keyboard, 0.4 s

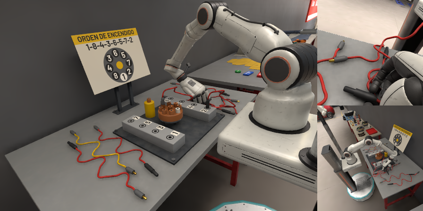R 232 505 1070, 27 94 22, 64 0 -77, 11, tips 24 43 155, 25 89 156, 9 62 105, -14 57 94, -30 56 85. Base. Camera 1328, -3 43 90, 100 7 0

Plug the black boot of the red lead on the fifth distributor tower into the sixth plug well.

> x6 thumb 0 5 1 index 0 -4 0
